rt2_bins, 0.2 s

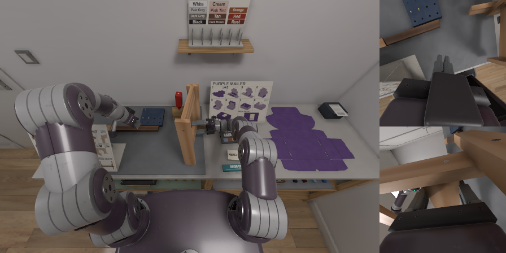R 538 -40 158, -2 100 -9, -8 -9 -99, 70. L 479 258 280, 33 -18 -93, -49 -87 -1, 6. Base. Head -1 53. Camera 19 -2 866, 60 -1 -80, -2 -100 0

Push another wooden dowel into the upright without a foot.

0 124 127 123 133 124 128 89 128 128 128 128 128 128 254 128 128 128 128 128
